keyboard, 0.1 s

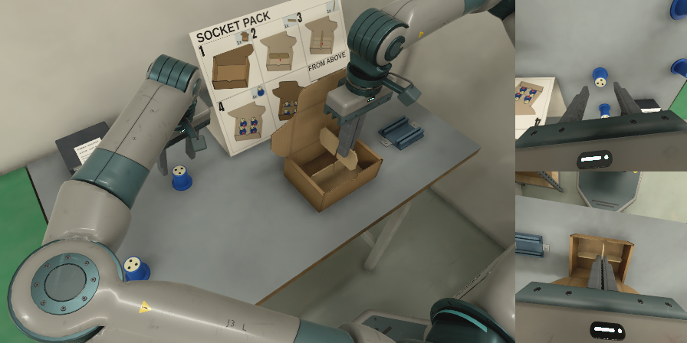R 188 573 525, 0 100 0, -82 0 -57, 2. L -175 612 524, -17 97 20, -75 0 -66, 61. Base. Camera 694, 0 78 63, 100 0 0

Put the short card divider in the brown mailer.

R> d1 f9 w1 q1 x2
